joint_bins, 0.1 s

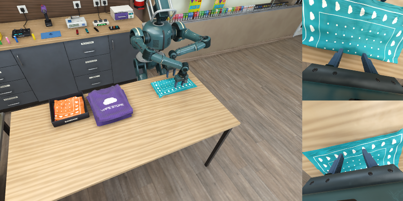R joints 97 6 -111 74 -72 76 64, 477 7 65, -11 -1 -99, -1 -100 1, 58. L joints 97 16 -107 119 82 -74 105, 329 9 65, 11 0 -99, 0 -100 0, 57. Torso joints 353. Base. Camera 1437 -784 1102, -61 34 -72, 43 90 6

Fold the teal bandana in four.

127 128 127 127 127 127 128 134 127 128 127 128 127 129 128 132 128 128 128 128
